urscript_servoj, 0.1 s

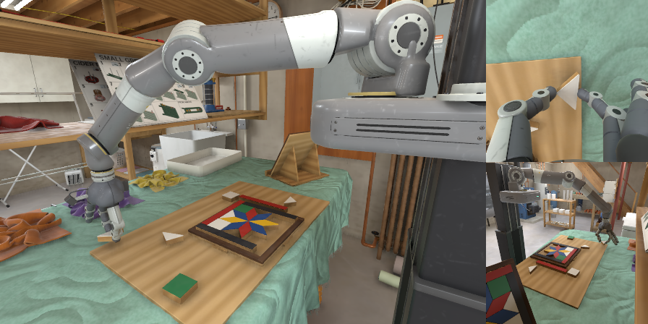R joints -32 87 -33 49 25 60 -1, 745 223 857, 4 -1 -100, 98 -21 4, 38, tips 0 -32 176, 30 116 164, 0 29 178, -30 119 162. Torso joints 969. Base. Camera 37 599 1259, 50 -83 -26, -86 -51 -2
servoj([-0.5582, 1.5148, -0.5673, 0.8477, 0.4385, 1.0419, -0.0243])
rq_move(191)
set_thumb([0.000, -0.032, 0.176])
set_index([0.030, 0.116, 0.164])
set_middle([0.000, 0.029, 0.178])
set_ring([-0.030, 0.119, 0.162])
set_torso([0.969])
set_base([0.000, 0.000, 0.0000])

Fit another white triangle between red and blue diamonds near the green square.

servoj([-0.5991, 1.4216, -0.5892, 1.0503, 0.5255, 0.9729, -0.0282])
rq_move(216)
set_thumb([0.000, -0.031, 0.176])
set_middle([0.000, 0.026, 0.177])
set_ring([-0.030, 0.120, 0.162])
set_torso([0.972])
set_base([0.000, 0.000, 0.0003])
